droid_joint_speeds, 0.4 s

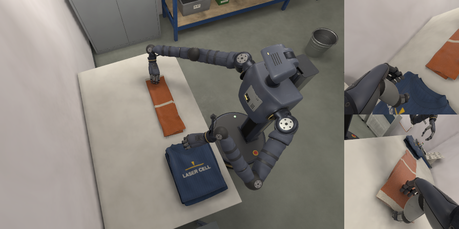R joints 65 48 -36 25 95 -100 -120, 571 -509 819, 21 10 -97, 1 99 10, 57, tips 15 11 125, 21 83 126, 4 83 125, -13 81 122, -27 83 110. L joints 65 35 -49 119 46 -90 45, 542 96 982, 17 -6 -98, -93 31 -18, 39, tips 15 -20 124, 21 -74 125, 4 -74 125, -13 -74 122, -28 -77 109. Torso joints 600. Base. Camera 731 415 2113, -12 -42 -90, -94 35 -4

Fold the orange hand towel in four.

[-0.06, 0.03, 0.03, 0.12, 0.03, 0.01, 0.08, 0.97, 0.005, 0.067, -0.016, 0.000, -0.048, -0.007, 0.000, -0.035, -0.004, 0.000, -0.021, 0.000, 0.000, -0.022, 0.000, 0.00, 0.00, 0.00, 0.01, 0.00, 0.00, 0.00, 0.59, 0.000, 0.000, 0.000, 0.000, 0.000, 0.000, 0.000, 0.000, 0.000, 0.000, 0.000, 0.000, 0.000, 0.000, 0.000, 0.000, 0.000, 0.000, 0.000]
